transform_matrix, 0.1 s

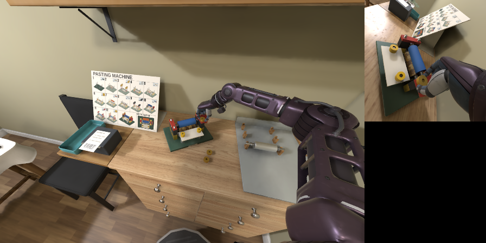R 577 -193 111, 0 0 -100, 65 76 0, 11, tips 14 23 104, 13 56 105, 6 37 56, -8 34 50, -18 33 45. Base. Camera 134 -16 524, 72 -12 -68, -16 -99 0
matrix: -0.763 0.647 -0.004 0.577 0.647 0.763 0.003 -0.193 0.005 0.000 -1.000 0.111; gripper: 0.011; thumb: 0.014 0.023 0.104; index: 0.013 0.056 0.105; middle: 0.006 0.037 0.056; ring: -0.008 0.034 0.050; little: -0.018 0.033 0.045
base: 0.000 0.000 0.000

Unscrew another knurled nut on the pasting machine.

matrix: -0.819 0.574 0.000 0.576 0.574 0.819 0.006 -0.193 0.003 0.005 -1.000 0.112; gripper: 0.000; thumb: 0.013 0.036 0.100; index: 0.015 0.041 0.100; middle: 0.006 0.037 0.054; ring: -0.008 0.035 0.048; little: -0.018 0.033 0.043
